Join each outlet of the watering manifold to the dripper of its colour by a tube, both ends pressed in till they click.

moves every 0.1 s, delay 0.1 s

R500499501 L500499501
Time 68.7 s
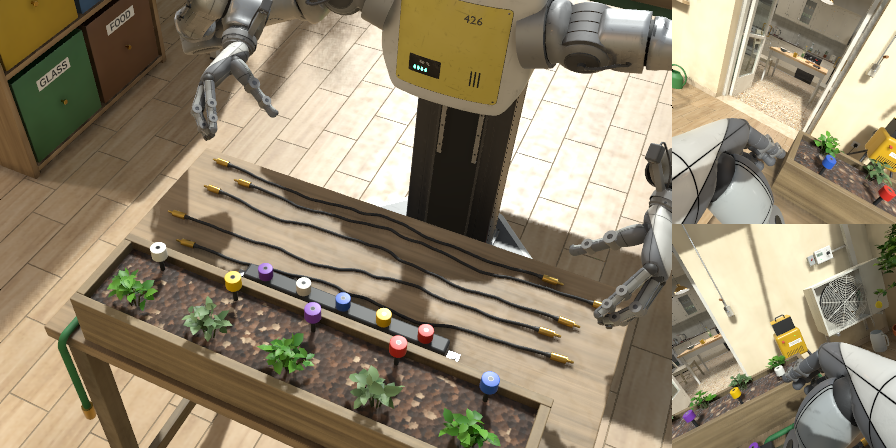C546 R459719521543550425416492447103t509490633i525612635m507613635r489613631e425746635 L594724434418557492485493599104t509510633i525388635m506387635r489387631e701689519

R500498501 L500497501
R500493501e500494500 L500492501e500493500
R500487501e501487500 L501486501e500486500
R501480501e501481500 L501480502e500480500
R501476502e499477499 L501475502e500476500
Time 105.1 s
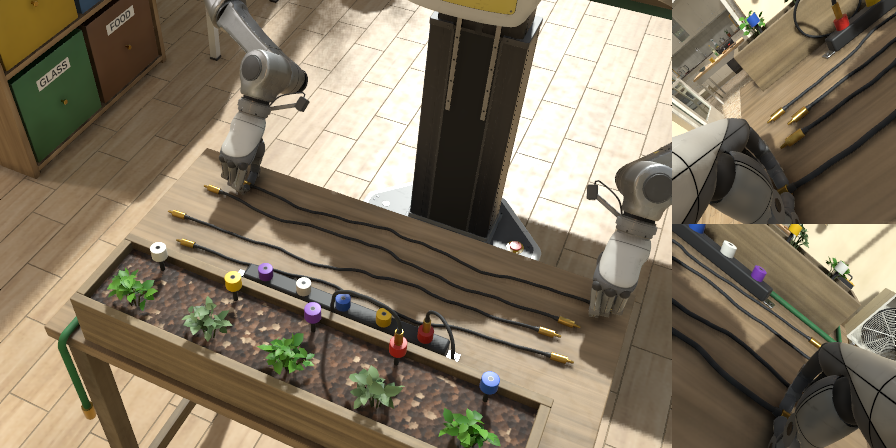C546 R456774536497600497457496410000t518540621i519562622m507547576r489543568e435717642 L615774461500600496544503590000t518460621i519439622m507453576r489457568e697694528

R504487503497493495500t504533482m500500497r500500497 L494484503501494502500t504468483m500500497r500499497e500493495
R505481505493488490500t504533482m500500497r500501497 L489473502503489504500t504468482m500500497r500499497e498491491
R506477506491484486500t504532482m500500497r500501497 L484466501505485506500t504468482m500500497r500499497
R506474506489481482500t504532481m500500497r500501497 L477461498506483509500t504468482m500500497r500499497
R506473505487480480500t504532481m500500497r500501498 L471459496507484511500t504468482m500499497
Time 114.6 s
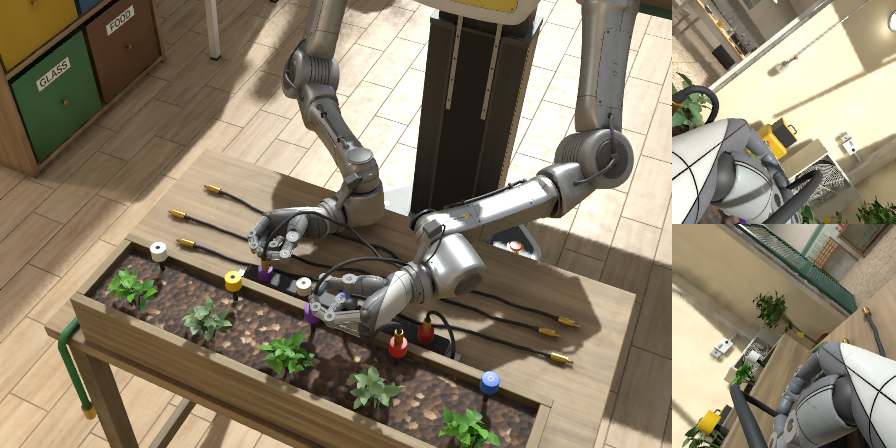C546 R470755472465499406406504535000t518543623i520559624m507547573r489544565e487748591 L492729431402500519519498598000t519456621i520439623m507452568r489454560e611728503

R501499500t503522489i504479487 Lt505467479
R501499500t503523489 L501507503t505467479
R501500499t503523488i504478486 L502512502t505467480
R500501499t503524487m500500499r500501499 L502517500t505467480
R499501498t503525487i505477485 L502521499t505467479
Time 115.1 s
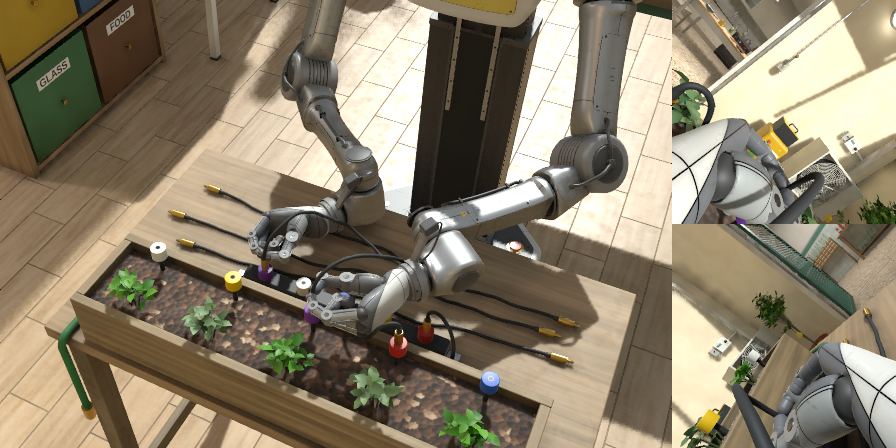C546 R470755472465501406407503535000t518543623i520559624m507547572r489544564e487748591 L491729432402501519519498598000t519456621i520439623m507452568r489454560e611729505

Rt503525486i505476484 L502521499t505467479
Rt503526486 Lt505466479
R500502498t503527485i505475483 Lt505467479
Rt504528485m500500499 Lt505467479
Rt504528484i506474482r500500499 Lt505466479
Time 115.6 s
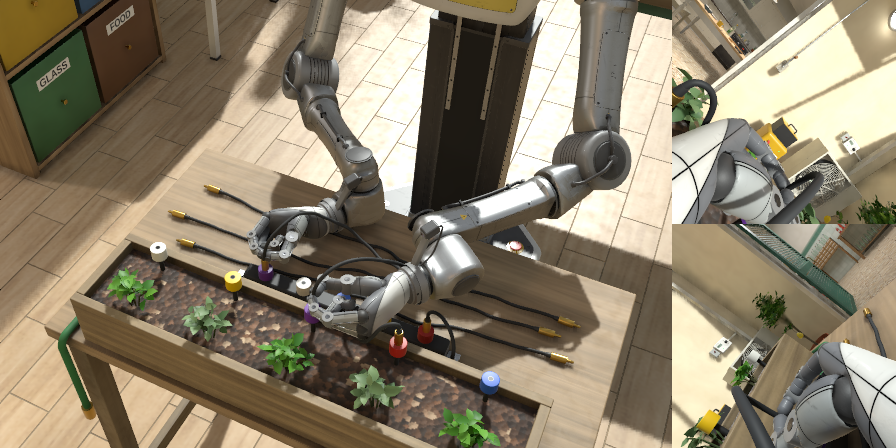C546 R470755472465500406406503535000t518543623i520559624m507547571r489545563e487748591 L491730432402500519519499598000t519456621i520439623m507452568r489454560e611728504

Rt504529484i506473481 Lt505466479
Rt504529483i506473480m500501499 L502517499t505466479
R500500500t504530483i506472480 L502508500t505467479
R501497501t504531482i506472479 L502498501t505467479
Rt504531481 L501495501t505466479
Rt505532481i507471478r500501499 Lt505466479
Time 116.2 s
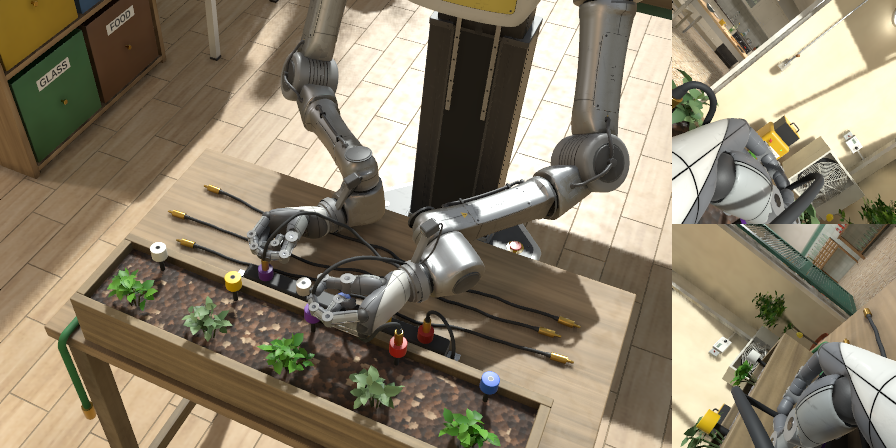C546 R470755472465501406407503535000t518543623i520559624m507548570r489545562e487748592 L491730431402502519519497598000t519456621i519439623m507452568r489454560e611730505

R501500501t505533480i507470477 L502501501t505466479
R500504501t505533479i507470476m500500499e498498496 L502506500t505466479
R500505501t505534479i507469476 L502507500t505466479
Rt505534478i507469475 Lt505467479
Rt505535477i507468474r500500499 Lt505467479
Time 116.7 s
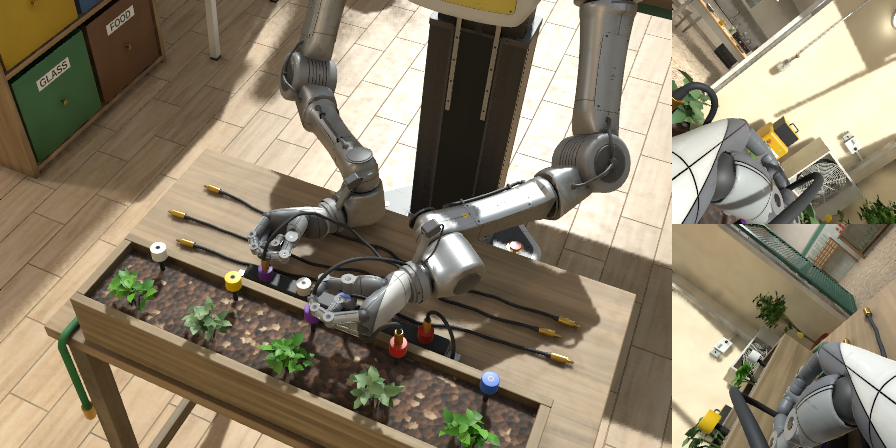C546 R470755472465500406406503535000t518544623i520559624m507548569r489546561e486748591 L491730431402501519519497598000t519456621i519439623m507452568r489454560e611729505

Rt505535477 Lt505466479
Rt505535477m500500499 Lt505467479i508534473
R500502501t503527484i505474481m500500502r500499502 L501502500t503475486i506527481m500500502r500501502
R501498502t500507494i501493493m499499506r500498506 L501498501t500494496i502509494m500501506r500502506
R502496507501496501500t498490499i498509499m499501508r500497508 L507496501500498499500t498510500i499493499m500503509r500502507
R503495513502491502500t498487499i498512500m500499505r500498507 L514494502499497498500t498512501i498489500m500501509r500501506
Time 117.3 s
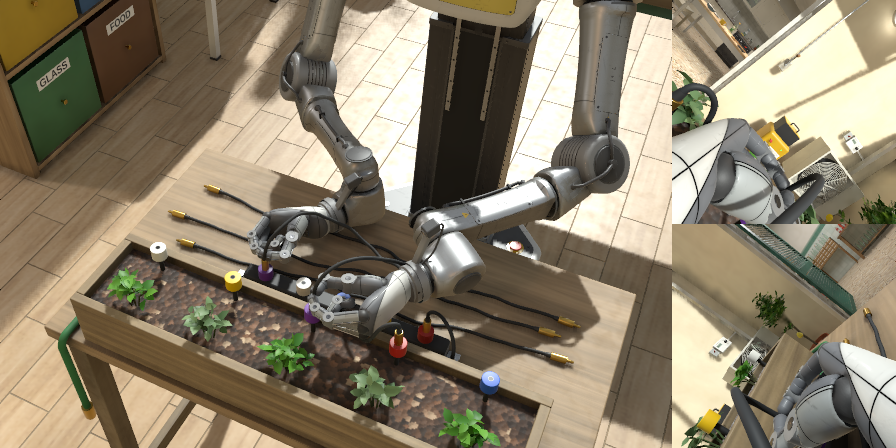C546 R470755472465501406406503535000t518543622i519560623m507547573r489545565e486748591 L491730431402501519519497598000t518458621i520440623m507453572r489455564e611730505

R502493519503484504500t498486500i498512501m500500502r500499505 L525490505498493494500t498513501i497487501r500501508e504520524
R501492521503478505500t499494501i499505501m500500502r500500503 L531487508497489490500t499506501i499494501m500500502e500527535
R498493522503473506500m500500502 L538489511496486487500t500501500i500500501m500500501r500500503
R497493521503470507500i500499500m500500502 L541490515496487484500r500500499
R495492521504468508500t500501500i500499500m500500502e432462536 L544491518496489482500i500501500m500499501
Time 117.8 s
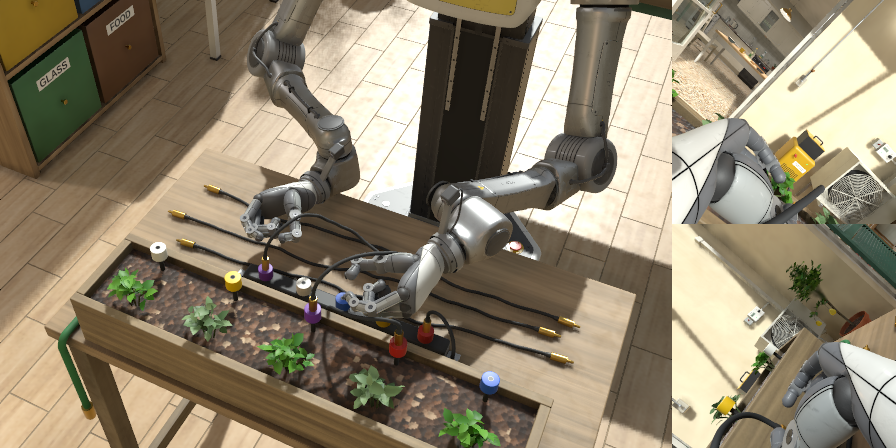C546 R472752481499505400400495500013t516530622i518571624m507548578r489543571e469746608 L507726434402518501501500600013t516470622i518429624m507454579r489456573e613741519

R494491521504468509500m500500502e433453531 L544493519496491482500
R491490522504468509500 L544495519496493482500
R489490522504468510500 L544497519497496482500
R487489523504468510500m500500501 L544498519498498482500
R487488523505468511500 L544500518498500482500
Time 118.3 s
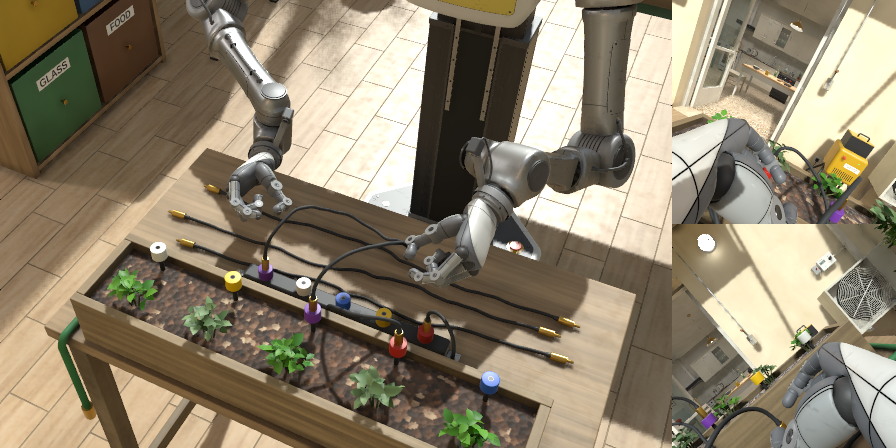C546 R470748492551516415417481447012t516531622i518571624m507547580r489543572e438724624 L530724442414548487489508599012t516469622i518429624m507453580r489457571e625746528

R485487525506469512500 L544502517498501481500
R483488527507470514500 L544504516499503481500e546483491
R480490531509473516500 L544506515499504481500e547480492
R478490533511475518500 L544508513499505482500e546478493
R478491534513478520500 L544510511499505482500
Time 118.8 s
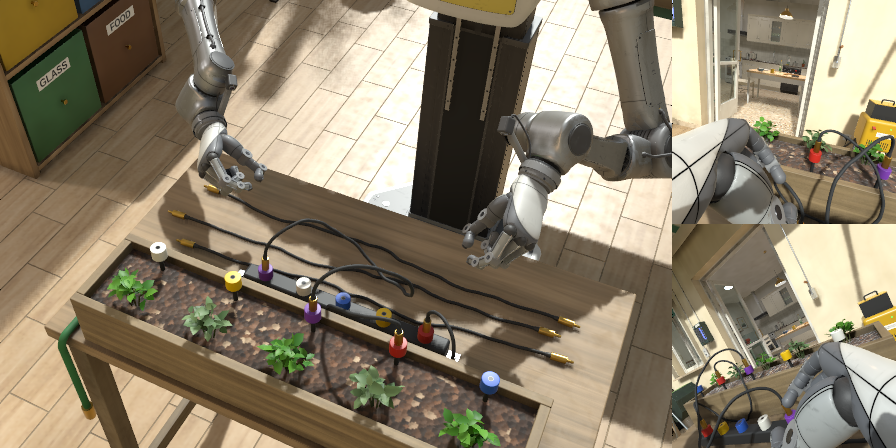C546 R463743508579541454460476411012t516531622i518571624m507547580r489543572e429709637 L553727450433573486495514599012t516469622i518429624m507453580r489457571e647740526

R477493534514482522500 L544511510500506481500
R477496534515487525500 L544513509500507481500
R478500534516492527500 L543514508500507482500
R480505532517498528500 L542516507500508482500
R484509529516503528500 L541518506500509482500
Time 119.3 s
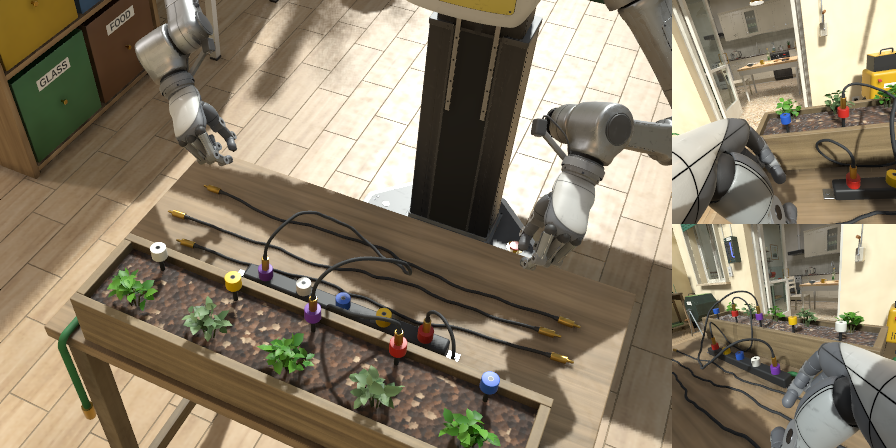C546 R451744527560579488490492401012t516531622i518571624m507547580r489543572e419683642 L576735455459591491510514598012t516469622i518429624m507453580r489457571e670728526

R488512523513507527500 L539521504500509482500
R490514518510511527500 L537523504500510483500
R493515512507514525500 L533524503500511484500e524473502
R495515508504516522500 L529524501500511485500
R498514503502515518500 L521524499500510488500
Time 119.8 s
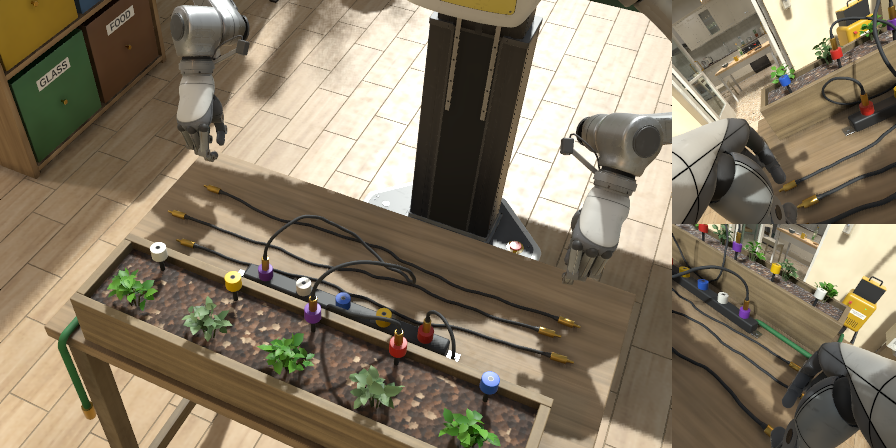C546 R443751537518598499473504404012t516531622i518571624m507547580r489543572e419679646 L597747457487599496532508595012t516469622i518429624m507453580r489457571e686714529

R499512501500513515500 L514521499499509491500
R500509499499510511500 L507517499499507494500
R501507500499508507500 L502512499500505496500
R501505500 L500506499500503498500
L500501500
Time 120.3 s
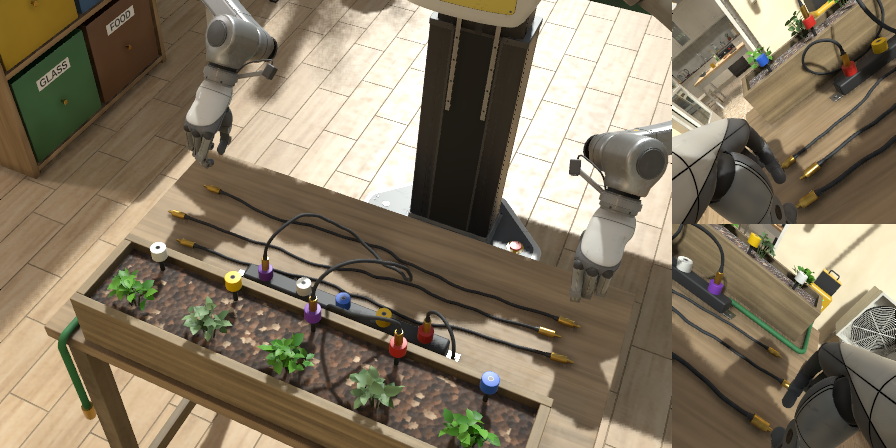C546 R442756537498600498454497411012t516531622i518571624m507547580r489543572e424695644 L602756456500600496545503589012t516469622i518429624m507453580r489457571e689710528

R500500501500500501500
hold
hold
R500505497 L498505499
R500512493 L495512496
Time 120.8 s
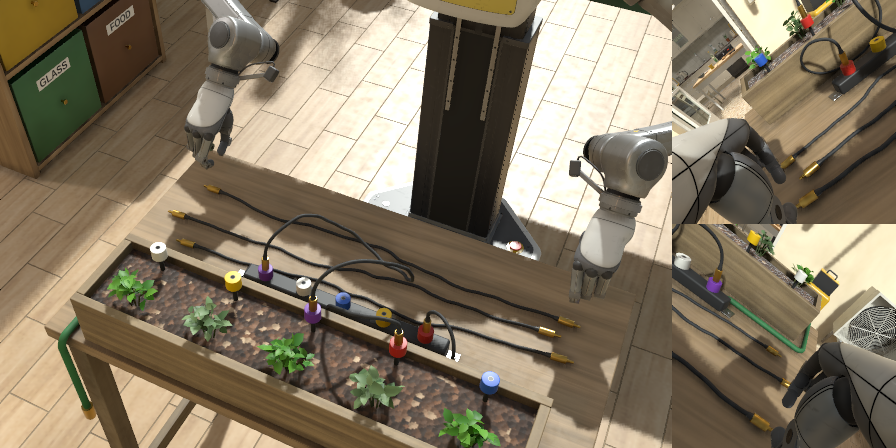C546 R442757537496600498454496411012t516531622i518571624m507547580r489543572e424697644 L602757456500600496545504589012t516469622i518429624m507453580r489457571e689710528

R500519490 L492519494
R499523490500499500500 L492523494
R499523492 L494523495
R500520495 L496520497
R501518498 L498517499
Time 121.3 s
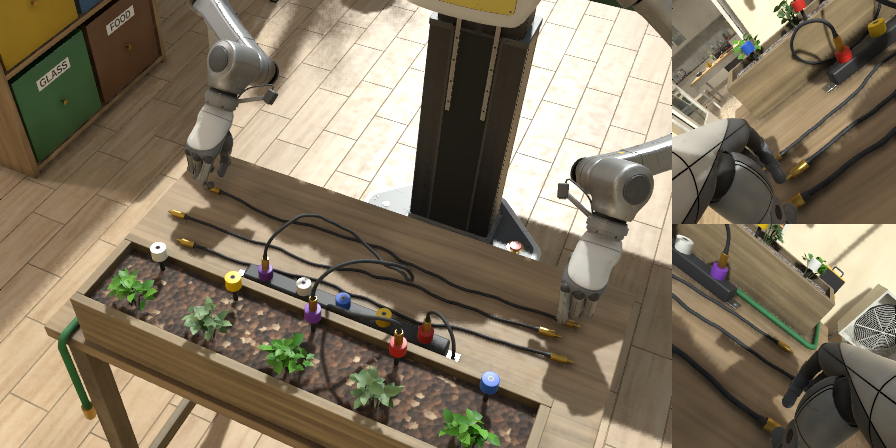C546 R441769532497600498455497411012t516531622i518571624m507547580r489543572e427706640 L598768453500600496545503589012t516469622i518429624m507453580r489457571e683718528

R500515500 L499515500
R500511500 L500511501
R500507501 L501507501
L501503501
R501501501 L500501501
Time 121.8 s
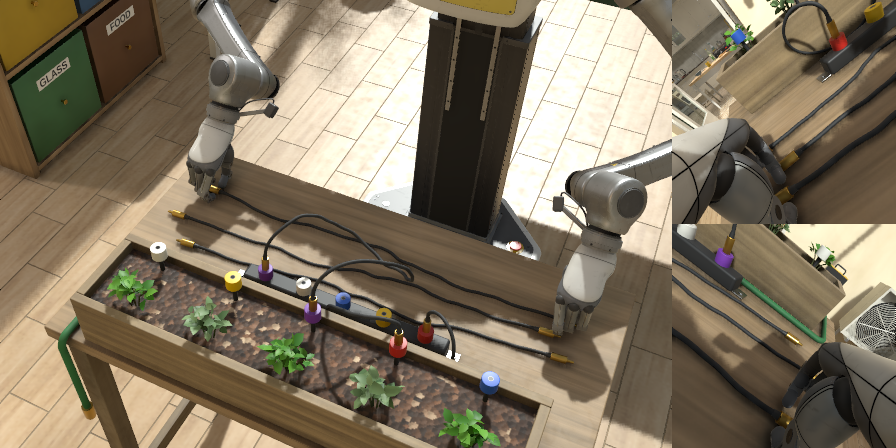C546 R441774532497600498455497411012t516531622i518571624m507547580r489543572e429709640 L598774453500600496545504589012t516469622i518429623m507453580r489457571e681720530

hold
Ri500499500
Rt500501500i500498500 Lt500499500i500501500
Rt501505500i501495500 Lt501495500i501505500
L500501501
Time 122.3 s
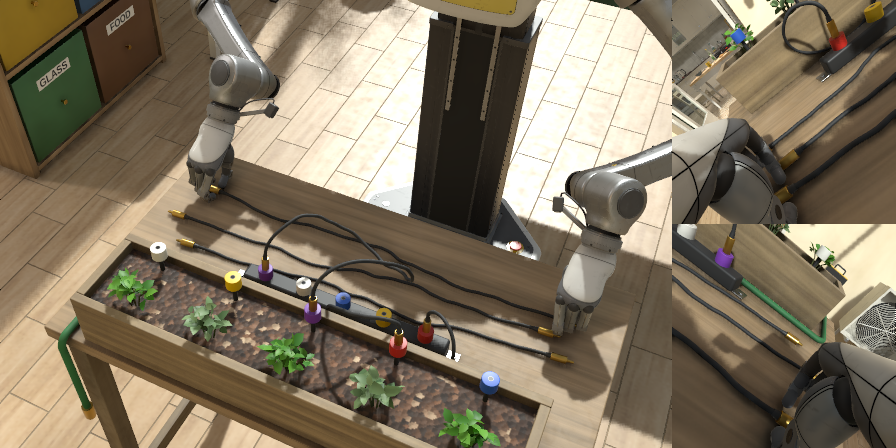C546 R441774532497600498455496411011t517531622i518570623m507547580r489543572e429709640 L598774453500600496545504589011t517469622i518430623m507453580r489457571e681721530

R500501501i501495500 Lt501495500i501505500
Rt501504500i500496500 Lt501495500i500504500
Rt501504500i500496500 Li500504500
Rt501504501i500496501 Lt501495500i500504500
Rt499500500i500500501 Lt500494498i501506497m500500499r500500499
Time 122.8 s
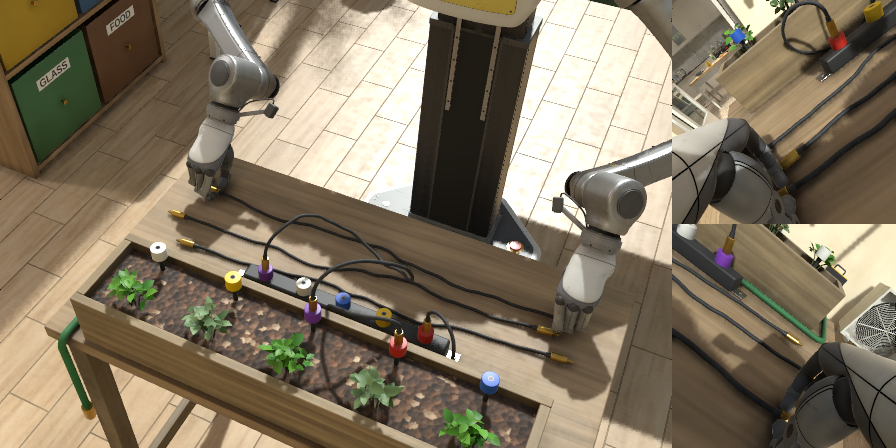C546 R441774531497600498455496411002t518538622i519564623m507547580r489543572e429709640 L598774453500600496545504589002t518462622i519436624m507453580r489457571e681721530

Rt501513495i502487494m500500498r500500498 Lt502480491i504519489m500500497r500500497
Rt503526487i505476484m500500496r500500497 Lt504469482i507530478m500500496r500500497
Rt505534480i508469476r500500497 Lt504467481i507531477r500500497
Rt504533481i507470477m500500497r500500497 Lt504467481i507531477m500500497r500500497
Rt504533482i507470478m500500497r500500497 Lt504467482m500500497r500500497
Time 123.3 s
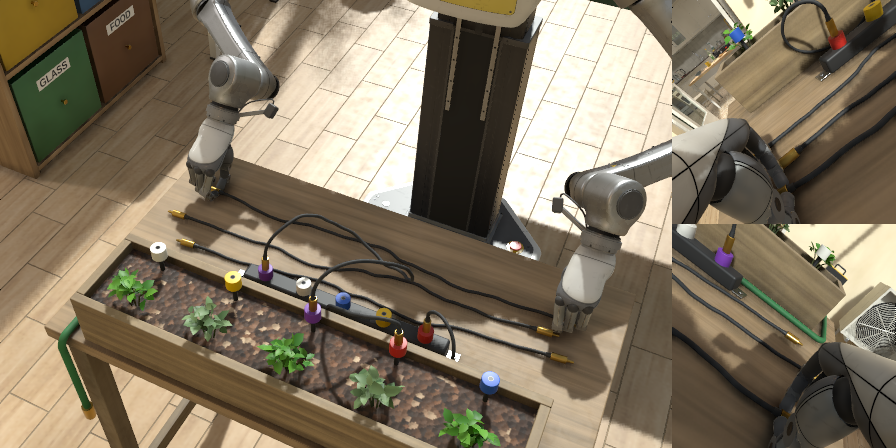C546 R441774532497600498455497411000t518540621i519562622m507547577r489543568e429710640 L598774453500600496545503589000t518459621i519438622m507453576r489457568e681721530

R501500501t504533482m500500497r500500497 Lt504467481m500500497r500500497
Rt504533482m500500497r500500497 Lt504467481m500500497r500499497
Rt504533481m500500497r500501497 Lt504467481m500500497r500499497
Rt504533481m500500497r500501497 Lt504467481m500500497r500499497
Rt504533481m500500497r500501497 Lt504467481m500500497r500499498
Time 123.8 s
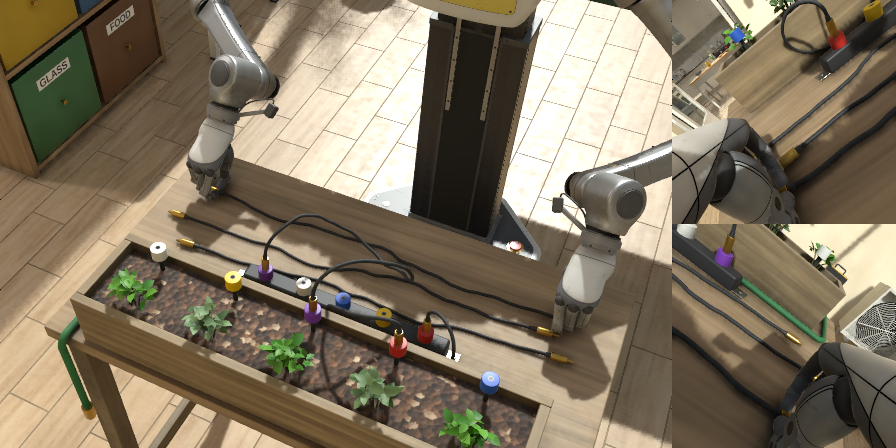C546 R441774532497600498455497411000t518541621i519562622m507547572r489544563e429710640 L598774453500600496545504589000t518459621i519438622m507453571r489456563e681721530

Rt504533481m500500497r500501498 Lt504467481m500499497
R501499501t504533481m500501498 L500498501t504468481r500498499
R502495500500502500500t504533481m500501498r500502499 L500493502502501504500t504468481m500499499
R504488498499504499500t504533481 L500486504505501508500t504467481
R506479495499509497500t504533481 L500480507508502513500t504467481
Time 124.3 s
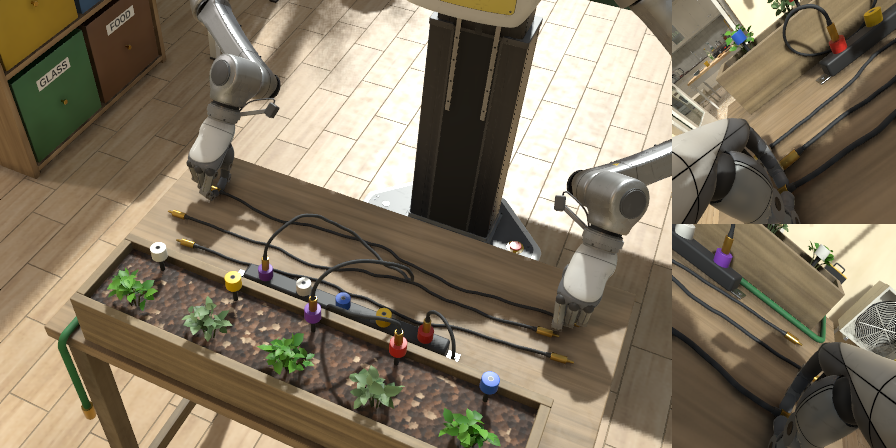C546 R442773531497600498453497412000t518541621i519562622m507548568r489546561e429710640 L598773453496600498546503589000t518459621i519438622m507452568r489453561e682720530

R507472493498514495500t504533481 L501477508510502518500t504467481
R507466488498516493500t504533481 L500476509512503524500t504468481e523469500
R507464485497516491500t504533481 L499475508514503527500t504468481e522466499
R505464481496515489500t504533481 L497476507514501528500t504467481e518469498
R504465478495513488500t504533481 L495476505514500529500t504467481e513474497
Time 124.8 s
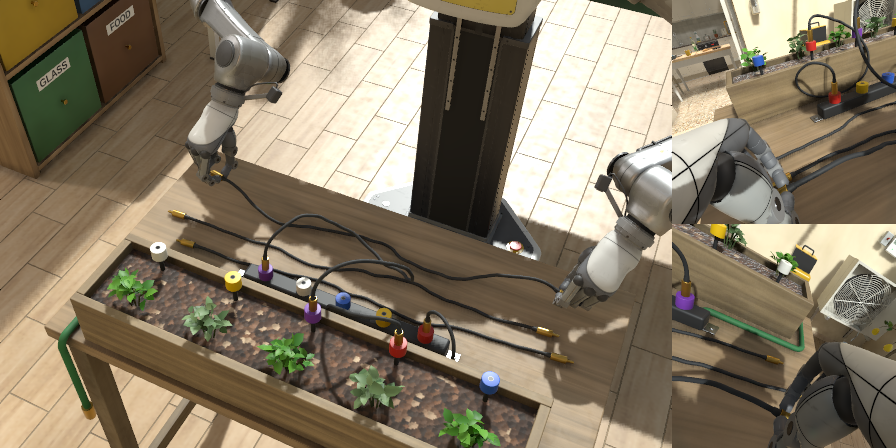C546 R446757525508599493432500426000t518541621i519562622m507548567r489547560e429711634 L595761458461590519548503587000t518459621i519438622m507451568r489453560e692707530

R503466476495509487500t504533481 L493478505513499529500t504467481
R504466475494507487500t504533481 L490477504512497529500t504468481
R503467474493505486500t504533481 L486478504511495529500t504468481
R503469474492504486500t504533481e498496483 L483478504511494529500t504467481
R502471473491503486500t504533481 L479479504510492529500t504467481
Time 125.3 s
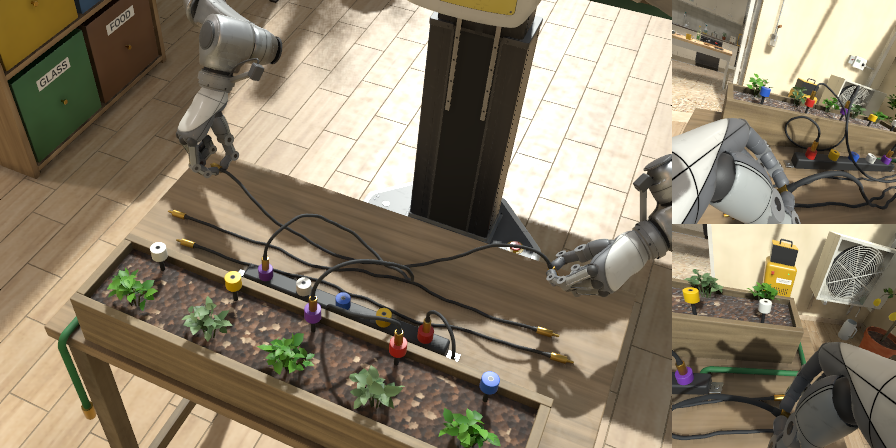C546 R448740511530593480424511436000t518541621i519562622m507548567r489547560e429710623 L588748460421553531541508591000t518459621i519438622m507451568r489453560e695703532

R502472471490502485500t504533481 L474480504509490529500t504468481
R502474470490500485500t504533481 L469481504508487527500t504468481
R502475469489499485500t504533481 L466481503508485526500t504467481
R502477469489499485500t504533481 L462482503507482524500t504467481
R503479468488499485500t504533481 L458483502506480522500t504468481
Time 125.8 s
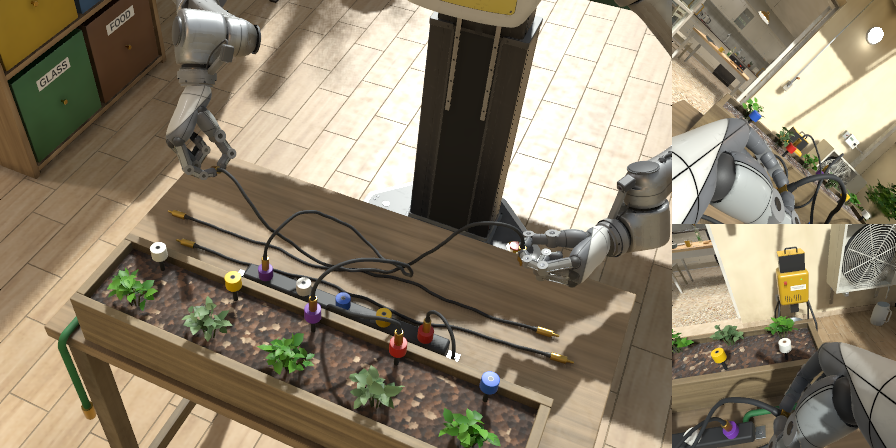C546 R451726495553577465428520434000t518541621i519562622m507548567r489547560e429710615 L573736461401505516516508598000t518459621i519438622m507451568r489453560e684726543

R503481467487499485500t504533481 L455485502505478520500t504468481e478508477
R504482466486498485500t504533481 L454489501505476517500t504468481e463521481
R504484466486498485500t504533481 L452494500505475513500t504467481e446535491
R504485465485498485500t504533481i507470479 L450496499505474511500t504467481e430543501
R504487465484499486500t504533481 L450499496505473508500t504468481
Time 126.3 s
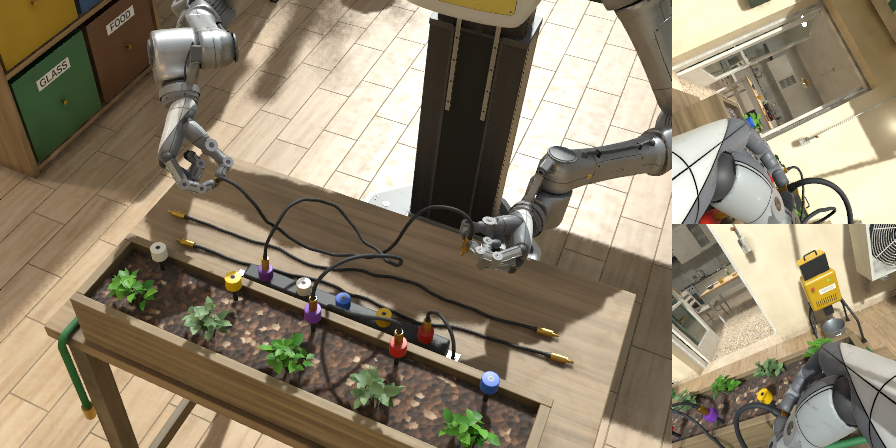C546 R454716476573550453436524427000t518541621i519562622m507548567r489547560e434715605 L549729458407475474473498596000t518459621i519438622m507451568r489453560e668736537

R505490464484499486500t504533481 L450502494505472504500t504468481
R506493464483500486500t504533481 L453506492506471499500t504468481
R507495464482501487500t504533481 L457509490507472495500t504467481e411513504
R508499467483503490500t504533480 L466510489508475492500t504467481e430499487
R509502470485505493500t504533480 L476509489508479489500t504468481e448489474
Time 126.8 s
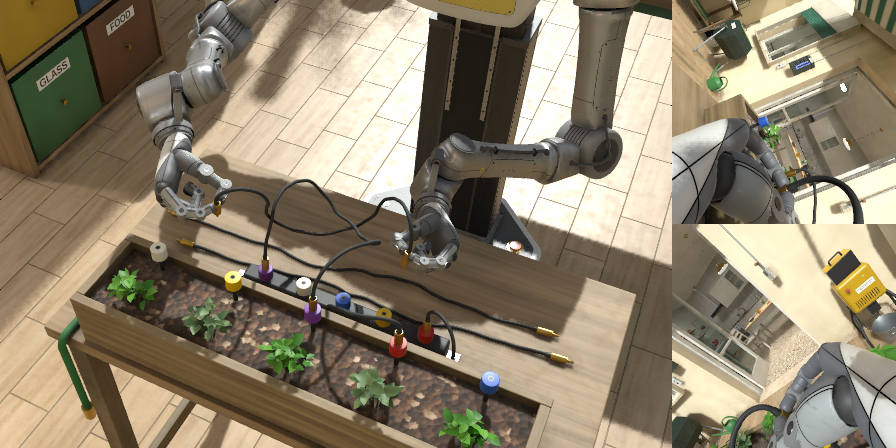C546 R456710457582516445443516419000t518541621i519562622m507548567r489547560e444721592 L526733452431479431431490572000t518459621i519438622m507451568r489453560e624752542

R511504477488506496500t504533480 L485507491508484488500t504468481e464487473
R512505483490507499500t504533481 L491504493507488490500t504467481e474487477
R510505490493506501500t504533480 L496502495506492492500t504467481e482491485
R508504495496505501500t504533480 L498501496504495494500t504467481e487494492
Rt504533480 Lt504467481
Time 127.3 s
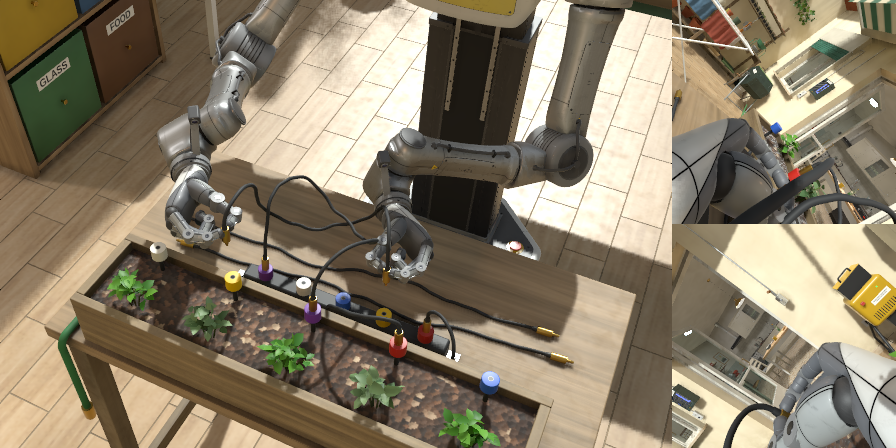C546 R460712446576501436436504424000t518541621i519562622m507548567r489547560e457729584 L519737447448500415415496552000t518459621i519438622m507451568r489453560e605747531

Rt504533480 Lt504467481
Rt504533480 Lt504467481
Rt504533480 Lt504467481
Rt504533480 Lt504467481
Rt504533480 Lt504467481
R502499500t504533480 Lt504467481
Rt504533480 L502499500t504467481
Rt504533480 Lt504467481
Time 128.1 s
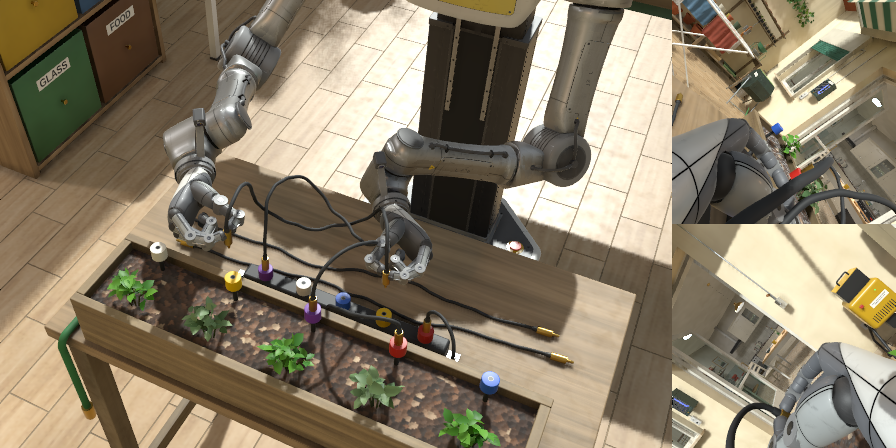C546 R461712446576501435435504424000t518541621i519562622m507548567r489547560e458730583 L519737447448501414414497552000t518459621i519438622m507451568r489453560e605747531

Rt504533480 Lt504467481
Rt504533480 Lt504467481
Rt504533480 Lt504467481
R502501501t504533480 L501502501t504467481
R502507501t504533480 L502507501t504467481
R501514501t504533480 L502515501t504467481
R500521501t504533480 L501522501t504467481
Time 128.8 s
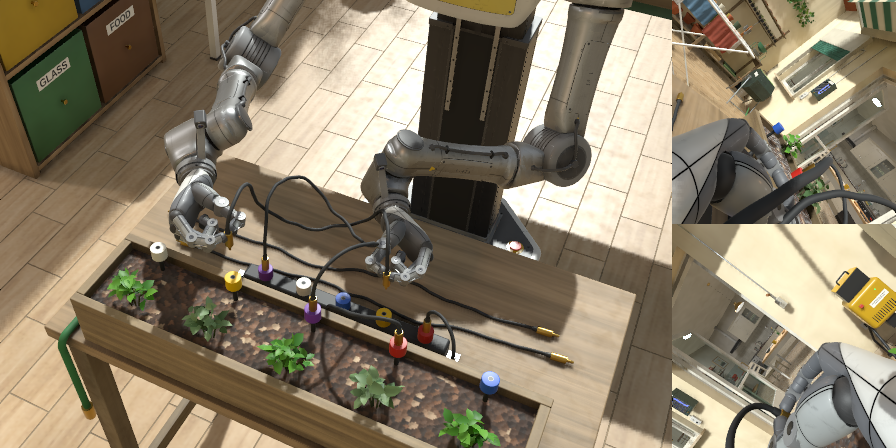C546 R461714446576501435435504424000t518541621i519562622m507548567r489547560e458730584 L520738447448501414414497552000t518459621i519438622m507451568r489453560e605747531

R500525501t504533480 L501525501t504467481
R501524501t504533480 L501525501t504467481
R501520501t504533480e496497500 L501522501t504467481
R502514500t504533480e496496499 L501515501t504467481
R502510500t504533480e498497498 L501511501t504467481
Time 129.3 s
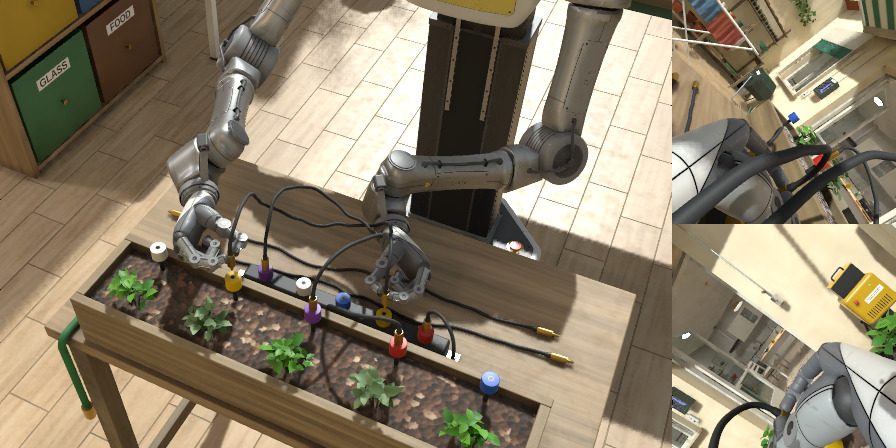C546 R461726446576501435435504424000t518541621i519562622m507548567r489547560e457730585 L520751447448501414414497552000t518459621i519438622m507451568r489453560e604748534

R501509501t503533480e499498498 L501509500t504467481
R501510501t503533480e500498497 L501509500t504467481
R500509500t503533480e501498496 L501509500t504467481
R500509500t503533480e502499496 L502508499t504467481
R500508500t504533480e502500498 Lt504467481
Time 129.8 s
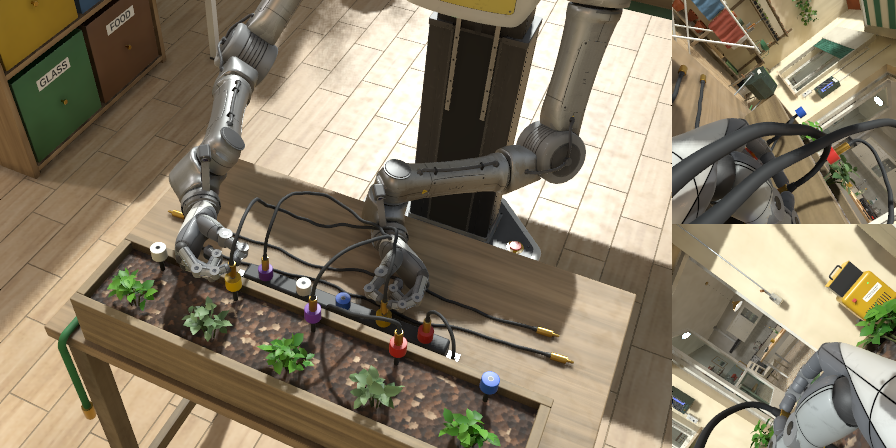C546 R461730446576500435435503424000t518541621i519562622m507548567r489547560e456729585 L520756447448500414415497552000t518459621i519438622m507451568r489453560e603748535

R501506500t504533480e501501499 Lt504467481
Rt504533480e501501499 Lt504467481
Rt504533480 Lt504467481
Rt504533480 Lt504467481
Rt504533480 Lt504467481
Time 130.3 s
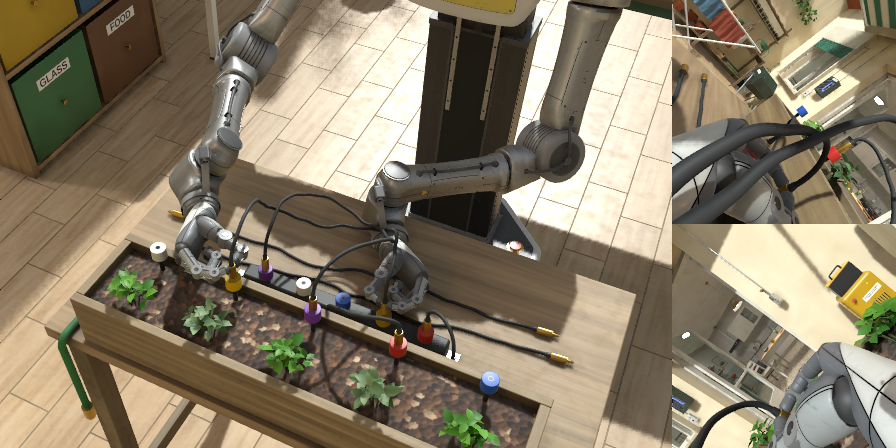C546 R461731446576501435435503424000t518541621i519562622m507548567r489547560e456729584 L520756447448500415415497552000t518459621i519438622m507451568r489453560e603748534

R501503501500500500500t501518491i503483491 L501502500t502482492i503518490
R502500501t500499500i500499500 L501500500t500500501i500501500
R502498501i499500500 L501498500t500501500i499500500
R503497501i499501500 Li499500500
R503497501t500501500i499501500 Lt500500499i500500499
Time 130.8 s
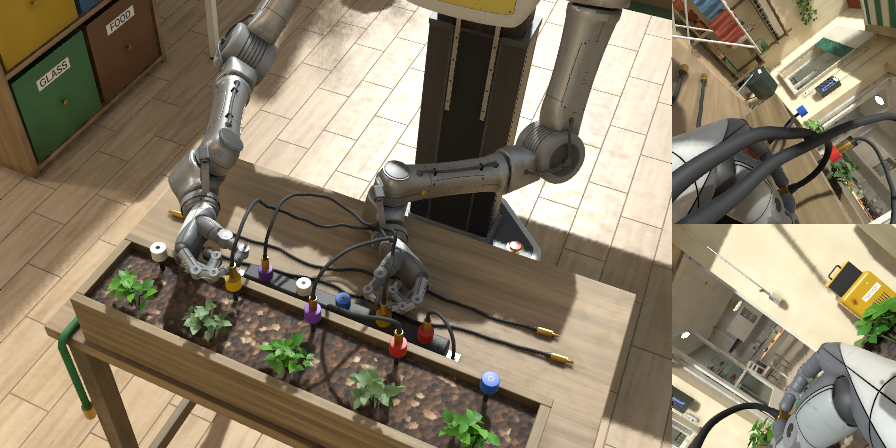C546 R461731446576501435435503424001t518538622i519563623m507548567r489547560e456729585 L520756447448501414414497552002t518461622i519436623m507451568r489453560e603748535

Rt500500499 L502498501i500499499
R502495501t500498499i499502499 L502495501t500501499i500498499
R501490502t500498500 L502491502e500498496
R501489503i500502499 L502491503t500502500i500499500e500498496
Rt500499500i500501500m500499502r500499502 Lm500501502r500501502
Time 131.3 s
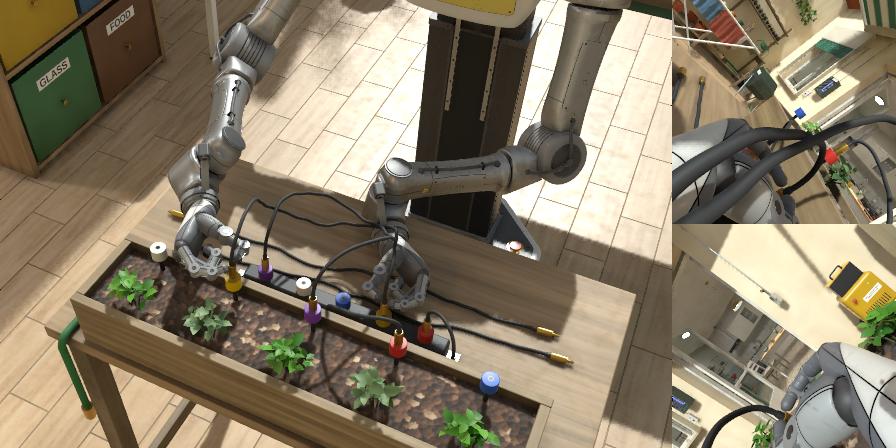C546 R461729446576501435435503424004t517537621i519566622m507548567r489547560e455729585 L520754447448501414414497552004t518462621i519434622m507451568r489453560e604748534

Rt500498500i500500501m500499506r500498505 L501498501t500502501i500500501m500501506r500502505
Rt500498501i500500502m500499509r500497507 Lt500502501i500499501m500502508r500503507
Ri500501501m500499508r500498507 Lm500501508r500502507
R501497501t500502501i500499501m500500507r500499506 L501498501t500498501i499502501m500500507r500501506
R501496501t501505500i500495500 L501497501t501496500i500504500
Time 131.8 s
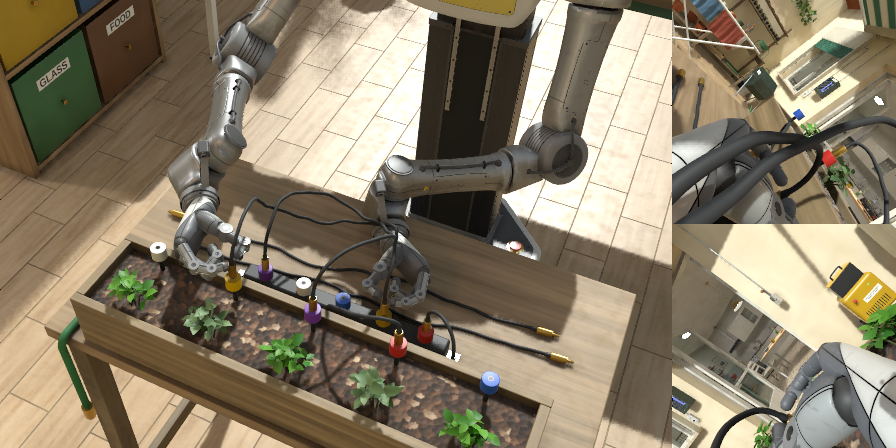C546 R461728446576501435435503424006t517535622i519567623m507546577r489543569e455729586 L520753447448501414414497552006t517465622i519433623m507454577r489457569e605748534

R501496501t501505500i500495500 L501497501t501495500i500505500
Rt501505500i501495500 Lt501495500i501505500
Rt501505500i501495500 Lt501495500i501505500
R502499501t501505500i501495500 Lt501495500i501505500
Rt501507498i501494497 Lt500499500i500501500
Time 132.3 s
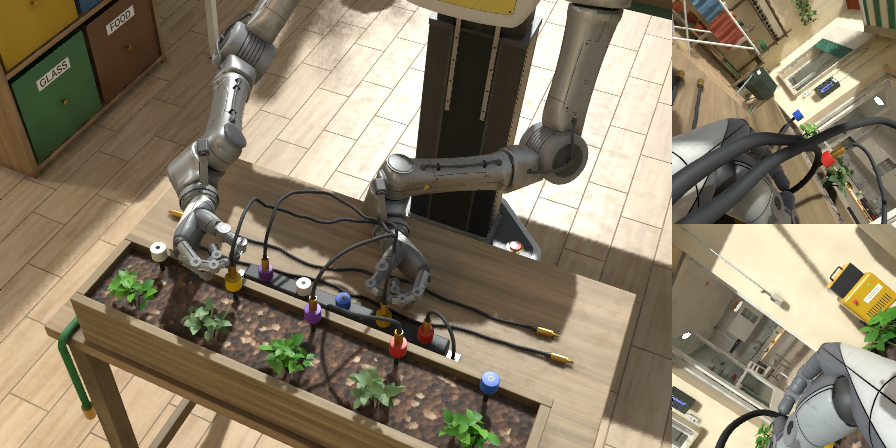C546 R461728446576501435435503424000t518541623i519561624m507547580r489543571e455729586 L520753448448501414414497552000t518458622i519439624m507453580r489457571e605748534

Rt503522490i504480488m500500497r500501498 Lt501494498i501506497m499500499r500500499
R502500501t505533480i507469476r500500497 L501500500i501507497m500500498r500500498
R501500502t505536476i508466472m500500496r500500497 L501501501t501493498i501507497
R500504502t505534478i508468474m500500497r500500497 L502504501t501493497m500500498r500500498
R499511501t505533479i508469476m500500497r500500497e498498498 L502510500t501492497i501508496m500500498
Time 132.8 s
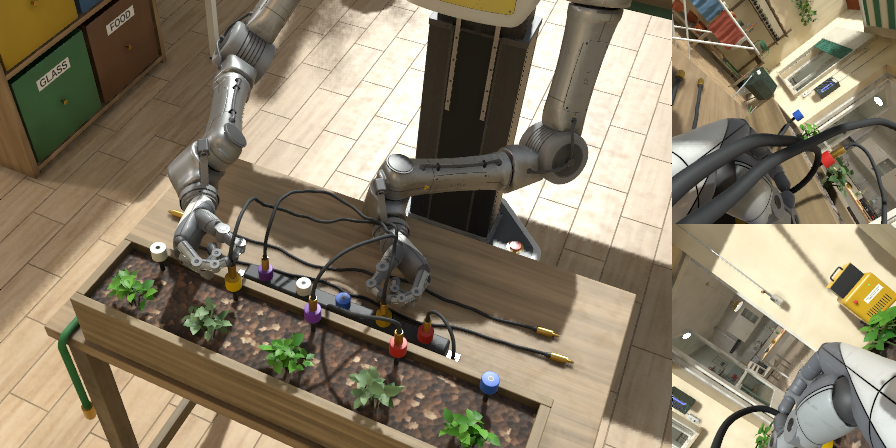C546 R461728446576500435435503424000t519544622i519560624m507547576r489544568e455729586 L520753448448501414415497552000t518457623i519440624m507453578r489457569e605748534

R498517500t505533479i508468475m500500497r500500497e501499496 L502515499t501491496i501509495r500499498
R498522499t505534478m500500497r500501497e505502496 L502516498t501490495m500500498
R498523498t505535478i508467474m500500497r500501497 L503516497t501489495i502510495
R498519499t505535477i508467473m500500497r500501497 L502513497t501488495i502511494
Rt505536477m500500497 Lt501487495i502512494
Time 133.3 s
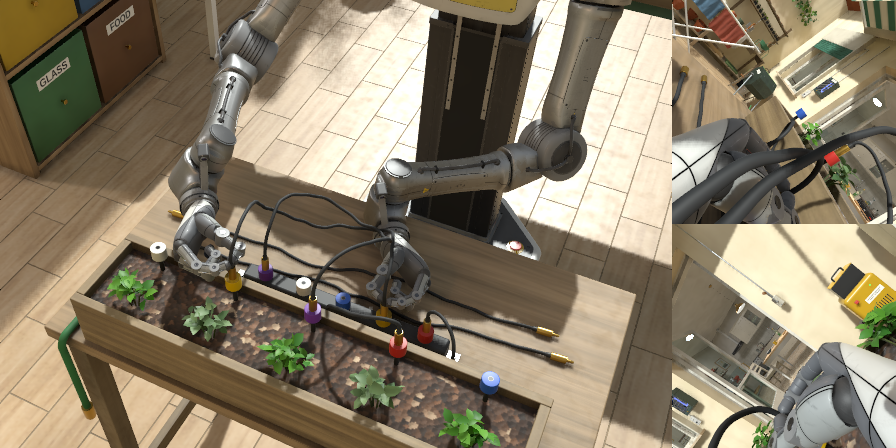C546 R460730446576499435435501424000t519544622i519559624m507547571r489545563e455728584 L520755448448499415415496552000t518458623i519441624m507453576r489456567e604748534

Rt505535477m500501497r500501498 Lt501486494m500500499r500500499
Rt505535477 Lt502485494i503513493
Rt505535477r500501499 Lt502485493i503514492
Rt505535477 Lt502484493
R498516499t505535477 L502511497t502484492i500515491m500500499r500500499
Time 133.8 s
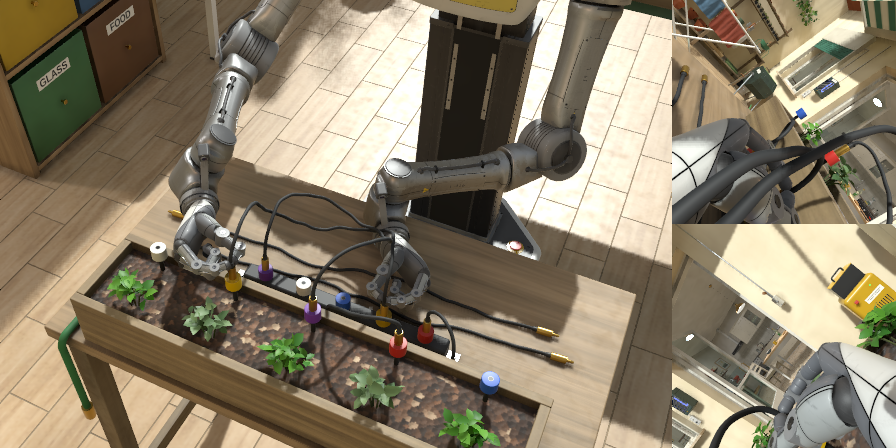C546 R460730446576499435435501424000t519544622i519560624m507548568r489546561e455728583 L520755448448499415415496552000t518457623i522441624m507453575r489456566e603748534

R499507500t505535477 L501504499t502483492i500516491
R501497501t505535477 L501497500t502482492
R502495501t505535477 L500495500t502481491i501517490
Rt505535477e496497503 Lt502480490i504518489
R502501502t505535477 L501500502t502480490m500500499r500500499
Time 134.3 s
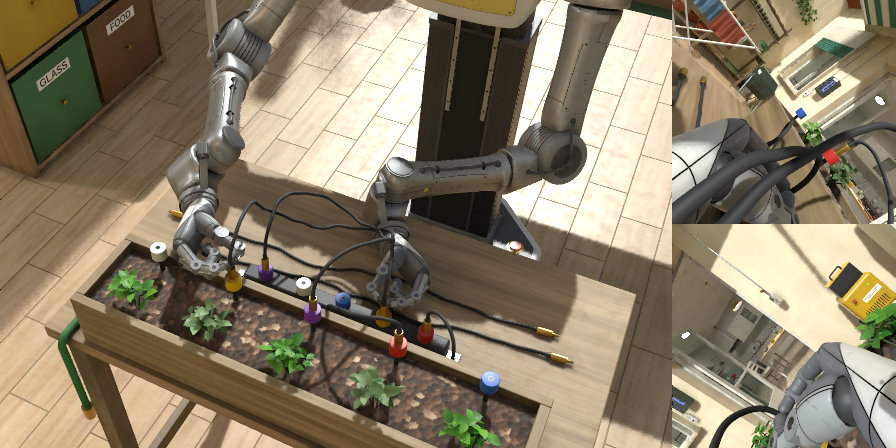C546 R460729446576501435435503424000t519544622i519560624m507548568r489546560e452727586 L520755447448501414414497552000t518457623i519441624m507453574r489456565e604749535

R501505502t505535477e499496498 L502504501t502479490i504519489
R501506502t505535477e500497498 L502505501t502479489i504520488
R500506501t505535477 Lt503478488
Rt505535477 Lt503477488i504521487r500499499
Rt505535477 Lt503476487i504522486m500499499
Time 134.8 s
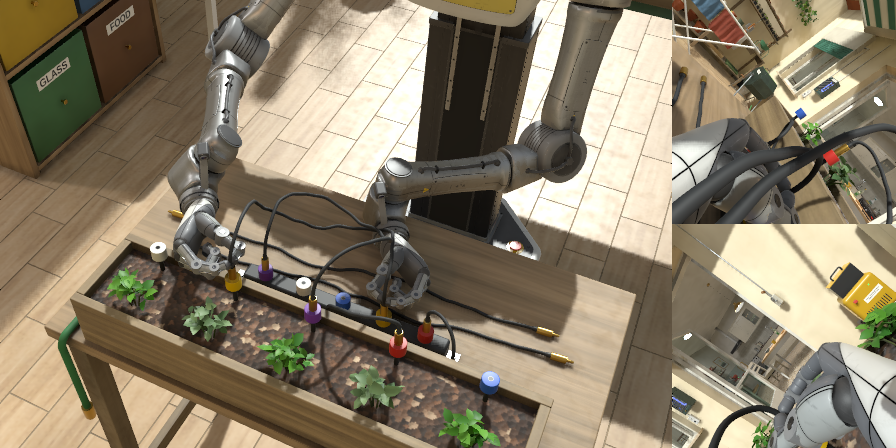C546 R460729446576500435435502424000t519544622i519560623m507548568r489546560e452726585 L520755448448500415415497552000t518457623i520441624m507453573r489456565e604748535

Rt505534479i508467474 Lt503476488
R501502501t503525485i506475482m499500502r500499502 L501501500t502484491i503515490m500500501r500501502
R501498502t500504496i502494495m499499507r500498506 L502498502t500500497i500500497m500501505r500501505
R498496505501500501500t498489500i499509500m500498507r500497508 L505496506501503500500t498511499i498490500m499500505r500502507
R493494510501499502500t498487500i498512500m500499509r500498507 L510494512501508500500t498512499i498488500m499499504e528503499
R488491516502496505500t498487500i497512501r500500505 L516492515500515500500t498511500i498489501m500500502e547501495
